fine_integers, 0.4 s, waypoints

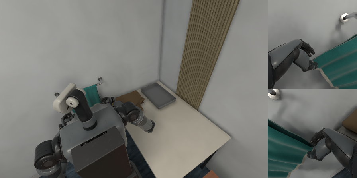R 591 -160 134, 50 86 -15, 82 -52 -26, 32, tips 17 23 123, 26 71 125, 6 71 125, -15 71 121. L 598 141 131, 50 -87 -5, -86 -50 9, 32, tips 17 -22 124, 26 -71 125, 6 -71 125, -15 -72 121. Base. Camera -384 -29 1034, 68 -36 -64, -52 -85 -8
59150,-16001,13391,-17742,-7276,-13078,3189,1686,2271,12345,2572,7106,12459,560,7114,12474,-1475,7123,12094,59847,14078,13079,16437,-8543,14873,3215,1722,-2246,12363,2574,-7140,12507,560,-7082,12452,-1479,-7160,12100,0,0,0

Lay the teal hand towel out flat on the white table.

58992,-12648,13395,-17744,-7278,-13077,3135,1680,2274,12409,2586,7064,12485,560,7144,12455,-1493,7116,12097,59992,10115,12989,16438,-8544,14870,3233,1706,-2264,12350,2583,-7205,12524,560,-6994,12392,-1515,-7163,12106,-7,0,4
